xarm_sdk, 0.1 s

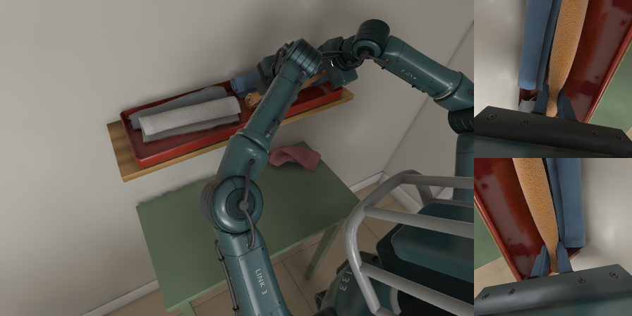R 571 -183 402, 62 0 -78, 78 0 62, 15. L 569 -6 403, 62 0 -78, -78 0 -62, 18. Base. Camera 53 316 836, 60 -29 -75, -44 -90 -1
right.set_servo_cartesian([571.3, -182.8, 402.5, 141.4, 0.2, 90.2])
right.set_gripper_position(119)
left.set_servo_cartesian([568.8, -6.0, 402.9, -141.4, 0.2, -89.9])
left.set_gripper_position(137)
base.move(0.0, 0.0, 0.0)

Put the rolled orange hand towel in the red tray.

right.set_servo_cartesian([589.9, -182.8, 396.6, 139.4, 0.2, 90.2])
right.set_gripper_position(100)
left.set_servo_cartesian([586.5, -5.5, 397.3, -139.7, 0.5, -89.8])
left.set_gripper_position(115)
base.move(0.0, -0.1, 0.0)
